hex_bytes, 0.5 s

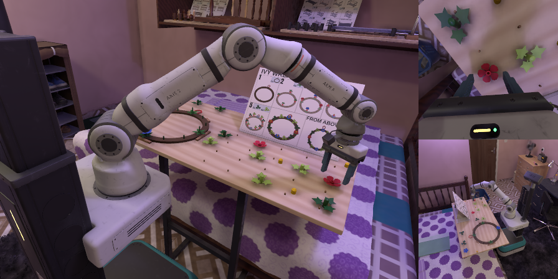R 422 447 631, 0 100 -1, -52 1 85, 67. Base. Camera 506, 2 47 88, 100 -4 0

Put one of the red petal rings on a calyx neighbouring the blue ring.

7FD7FF8F0800800800652800800800
